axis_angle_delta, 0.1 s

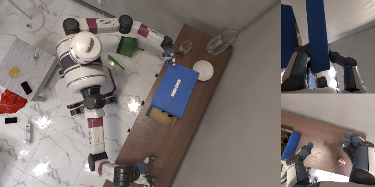R 381 -693 1104, 49 -37 -79, -45 -88 13, 84, tips 0 -52 145, 23 50 147, 0 50 147, -23 51 146. L 718 -177 985, -16 -87 46, 8 46 89, 24, tips 0 0 134, 23 -20 146, 0 -41 147, -23 -19 146. Camera 420 -374 1964, 4 10 -99, 95 -32 0

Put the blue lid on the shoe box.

right position: 0.0 0.0 0.0; gripper: 8.4; thumb: 0.0 0.0 0.0; index: 0.0 0.0 0.0; middle: 0.0 0.0 0.0; ring: 0.0 0.0 0.0
left position: 0.0 0.0 -1.0; rotation: -0.33 0.55 0.77 0.2; gripper: 1.0; thumb: 0.0 -1.1 -0.8; index: 0.0 0.8 -0.2; middle: 0.0 0.0 0.0; ring: 0.0 0.8 -0.2
